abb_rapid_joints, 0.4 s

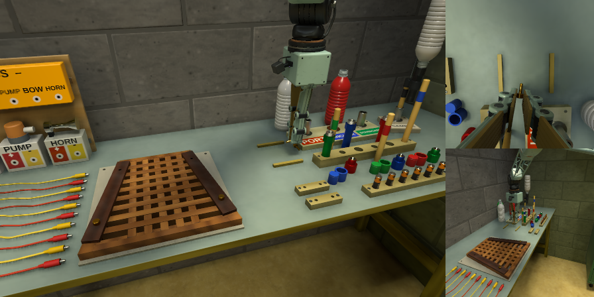R joints 45 71 53 -1 55 54, 766 -748 71, 0 -1 -100, 99 -16 1, 12. Torso joints 221. Base. Camera 152 -356 429, 84 -23 -50, -27 -96 -2
MoveAbsJ [45.3,71.3,52.7,-0.5,55.3,54.3], vmax, fine, tool0;
g_MoveTo 12.4;
Set_torso [221.3];
Set_base [0.0,0.0,0.0];

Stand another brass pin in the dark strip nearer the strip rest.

MoveAbsJ [42.1,69.2,58.1,-0.4,52.8,39.7], vmax, fine, tool0;
g_MoveTo 0.0;
Set_base [0.0,-0.1,0.0];
